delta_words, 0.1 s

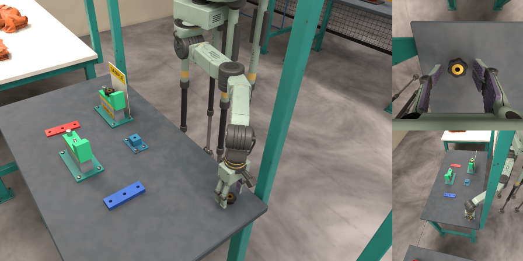R 134 796 650, 0 100 0, -79 0 -62, 66. Base. Camera 1632, 2 63 77, 100 -3 0

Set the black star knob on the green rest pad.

R right 0 tipaway 0 close 38 B500500500
